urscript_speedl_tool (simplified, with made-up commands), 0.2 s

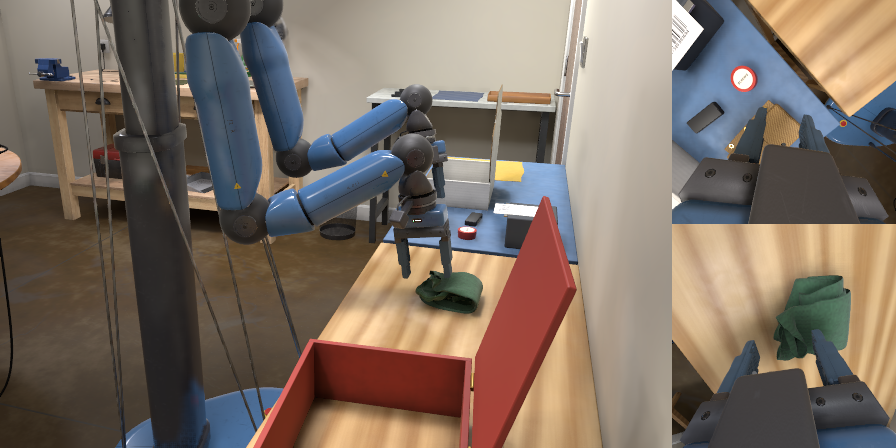R 173 486 1082, 16 99 -5, 93 -17 -33, 69. L 224 442 1416, 17 96 -21, -94 9 -32, 43. Base. Camera 544, 0 34 94, 100 0 0

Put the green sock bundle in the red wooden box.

right: speedl(in_tool([-0.001, 0.072, -0.089, -0.04, 0.01, 0.01]), a=5)
right: rq_move(66)
left: speedl(in_tool([0.000, 0.000, 0.000, 0.00, 0.00, 0.00]), a=5)
left: rq_move(137)
set_base([0.000, 0.000, 0.00])
